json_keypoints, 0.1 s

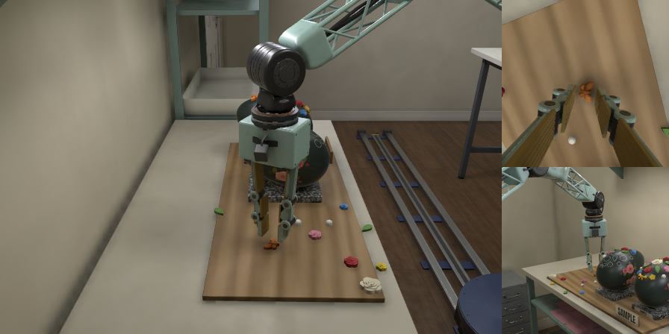R 951 451 923, 0 0 -100, 89 -46 0, 35. Base. Camera 965 1257 1446, 4 -90 -43, -100 -4 -1
{"arm": {"points": [951.1, 451.0, 1043.5, 926.2, 463.6, 923.5, 975.4, 438.2, 923.4]}, "base": [0.0, 0.0, 0.000]}

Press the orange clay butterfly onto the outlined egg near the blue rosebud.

{"arm": {"points": [951.5, 450.1, 1029.6, 926.5, 462.7, 909.7, 975.8, 437.3, 909.6]}}
